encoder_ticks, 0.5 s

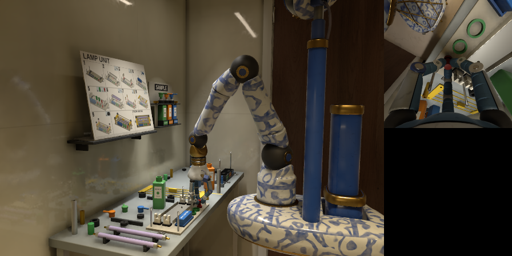R joints -54 21 -54 138 27 32 -27, 355 16 38, -1 -5 -100, 99 10 -1, 9, tips 0 -13 146, 11 6 146, -11 6 146. Torso joints 527. Base. Camera -36 1140 430, 35 -93 -8, -94 -35 0
1429,2290,1434,3621,2356,2416,1741,9,0,-13,146,11,6,146,-11,6,146,527,0,0,2048

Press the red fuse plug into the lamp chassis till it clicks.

1460,2309,1466,3622,2385,2401,1714,21,0,13,130,-18,-11,121,20,-12,121,526,0,0,2048
